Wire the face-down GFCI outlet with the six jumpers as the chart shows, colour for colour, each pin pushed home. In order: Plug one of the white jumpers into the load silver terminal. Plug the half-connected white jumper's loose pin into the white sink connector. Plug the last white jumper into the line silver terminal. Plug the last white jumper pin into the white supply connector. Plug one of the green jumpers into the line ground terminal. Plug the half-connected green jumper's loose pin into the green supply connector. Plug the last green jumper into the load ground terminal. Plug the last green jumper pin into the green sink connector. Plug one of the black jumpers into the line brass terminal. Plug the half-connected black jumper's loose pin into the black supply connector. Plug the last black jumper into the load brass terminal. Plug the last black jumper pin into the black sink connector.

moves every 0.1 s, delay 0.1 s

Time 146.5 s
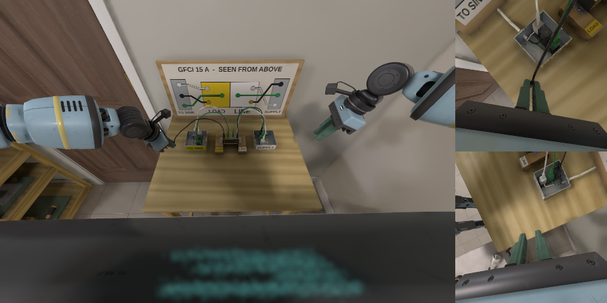C552 R575594343467594507519500598018e634536274 L441622356523590538558518421007e379538286 E499552

L522483521501512485500
L525492521500513485500
L528493521501513485500
L529497518501512485500
L530500514501512486500
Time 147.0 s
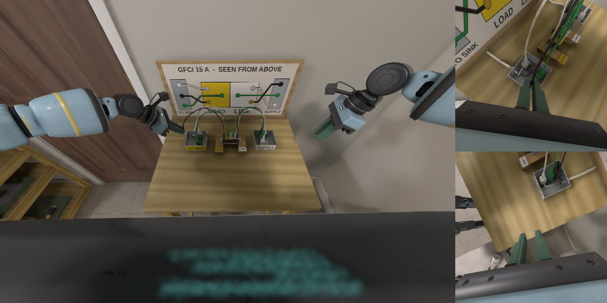C552 R575594343467594507519500598018e633536274 L453614367555578529542505409007e382547289 E499552

L526504509501510488500
L520506506501507491500
L512507503501504495500
L505506501
L501504500
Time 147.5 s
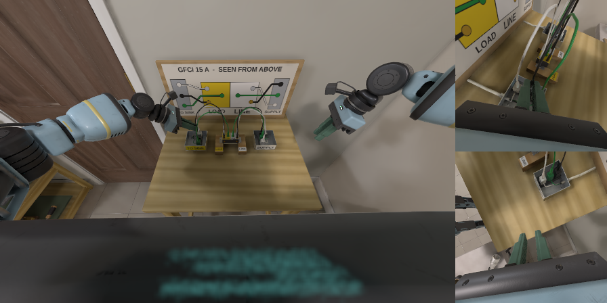C552 R575594343467594507519500598018e633536274 L465616372573565520527499404007e391561294 E499552

hold
hold
hold
L499505500
L498510501e503503501
L499513501e503504502
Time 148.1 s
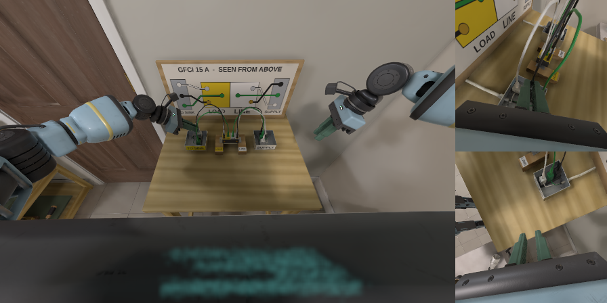C552 R575594343467594507519500598018e633536275 L465618372573565521527500404007e392562294 E499552

L500512500
L500511499
L500505501
L500505500
L500504500
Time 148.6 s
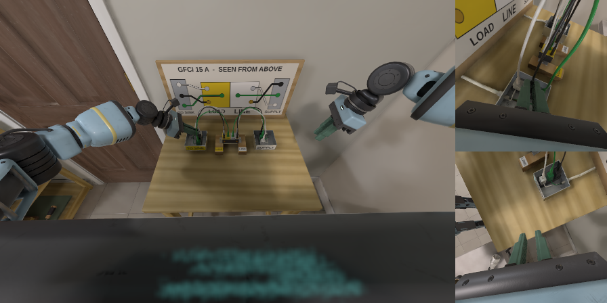C552 R575594343467594507519500598018e634536274 L465623372573565521527500404007e393564294 E499552

L500503500
L500503500
hold
hold
L500508500
L500513500
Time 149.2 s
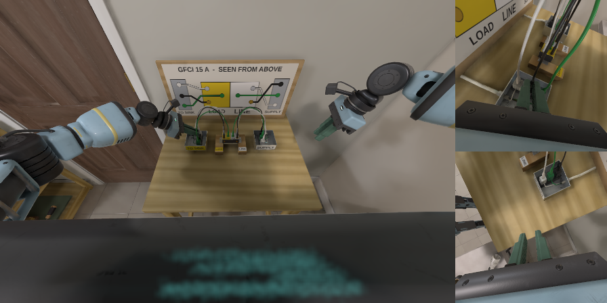C552 R575594343467594507519500598018e633536274 L465624372573565521527500404007e393564294 E499552

L500516500499500502500
L500518499499500503500
L500521499499500504500
L500523498498500504500
L500520498498500504500
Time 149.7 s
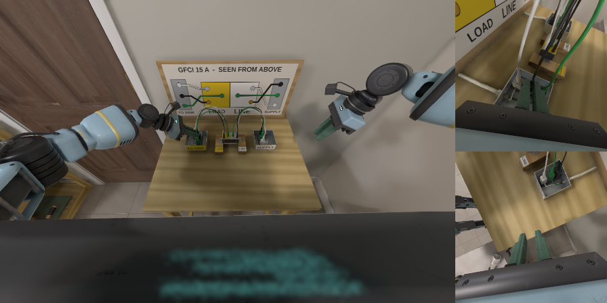C552 R575594344467594507519500598018e633536275 L465626373573565521527500404007e394567295 E499552

hold
hold
L500512499498501503500
L500506500498501501500
L500504500499500501500
hold
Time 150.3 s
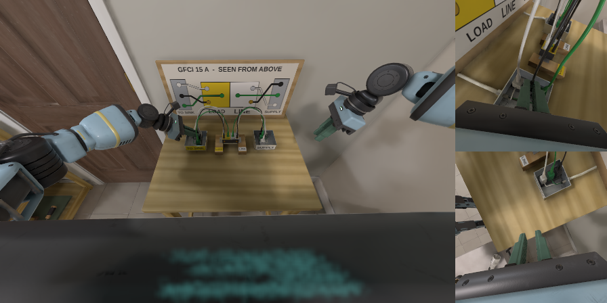C552 R575594343467594506519500598018e633536274 L465626372573565520527499404007e394567294 E499552

hold
hold
L500503501500500501511
L500502501
L501500500
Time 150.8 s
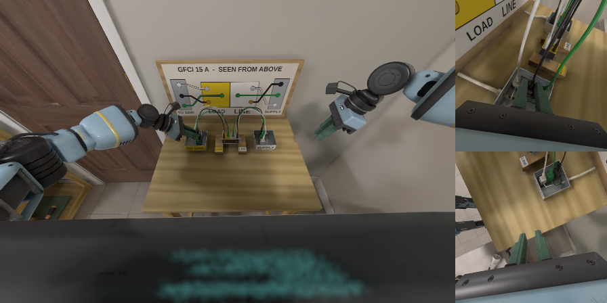C552 R575594343467594507519500598018e634536274 L465627372573565520527500404018e394566293 E499552

L500499499
L495498498
L490496497e494494497
L480492495e487491493
L472489493e480491489
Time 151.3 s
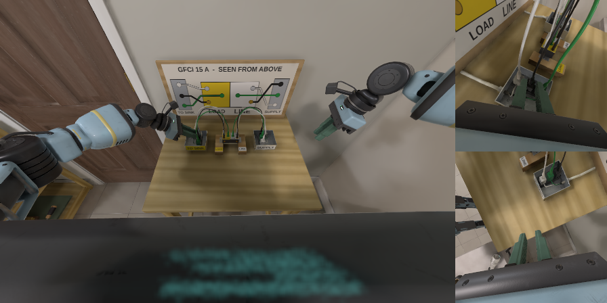C552 R575594344467594507519500598018e633536274 L462625371573566521527500404018e392565293 E499552

L467488490
L467486490
L476486494
L487492496
L495497498
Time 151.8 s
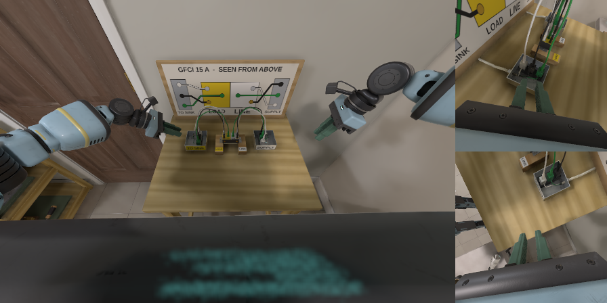C552 R575594343467594507519500598018e634536274 L447618367573566521528500404018e382561286 E499552

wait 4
L500501500
hold
L500501500
hold
hold
hold
R500500500500500500540 L497491492500497500540
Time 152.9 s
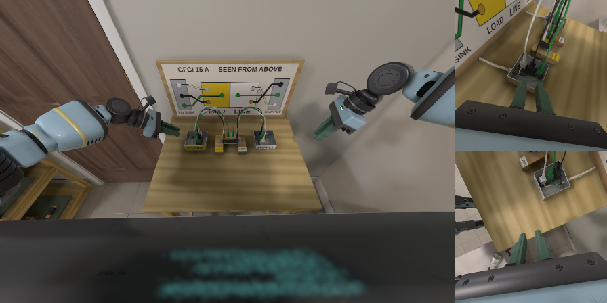C552 R575594343467594507519500598018e633536274 L446617366573566521527500404018e381560285 E499552

R500500500500500500540 L494481482500494500540
R500500499500500500540 L490472475500492499540
R500500499500500500540 L489469471500490499540e471476469
R500500500500500500540 L491472473500489499538e475476470
R500500501500500500526 L494478479500490499500
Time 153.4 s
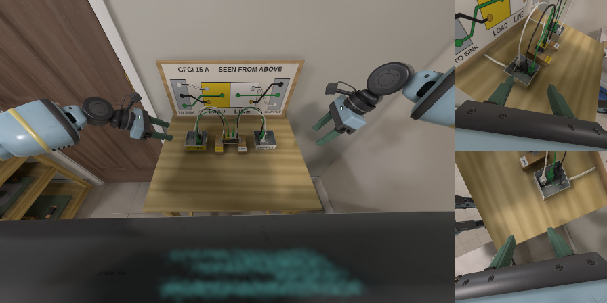C552 R575594343467594507519500598071e634536274 L442605356569565531541500409074e369553274 E499552

L495486486500492499500
L497490492500493500500
R500500500 L499496496
hold
hold
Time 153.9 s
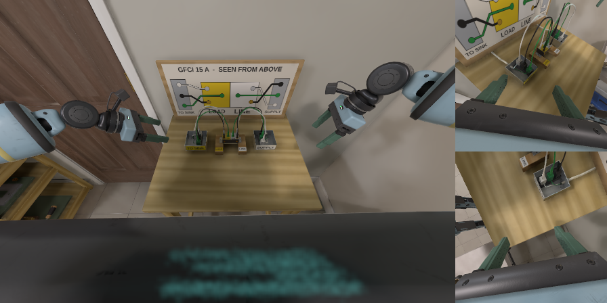C552 R575594343467594507519500598090e633536275 L440599350565565540552500414090e363546265 E499552

hold
hold
hold
hold
hold
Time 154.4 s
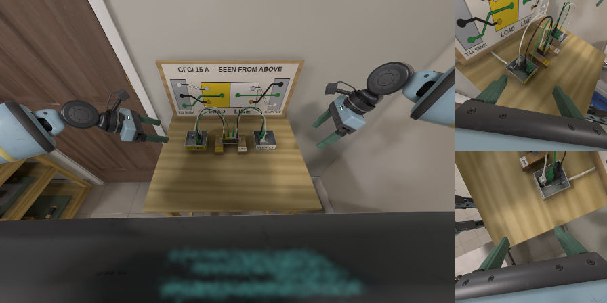C552 R575594343467594507519500598090e633536274 L440599350565565539551500414090e363546265 E499552

hold
hold
hold
hold
hold
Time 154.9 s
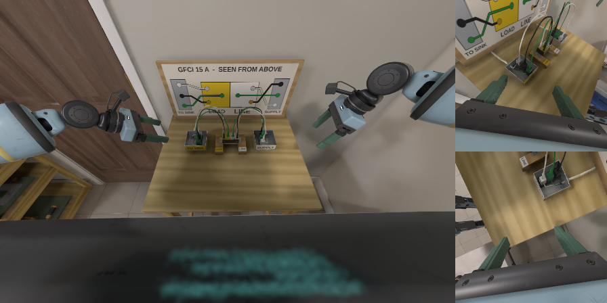C552 R575594343467594507519500598090e633536274 L440599350565565539551500414090e363547265 E499552

done
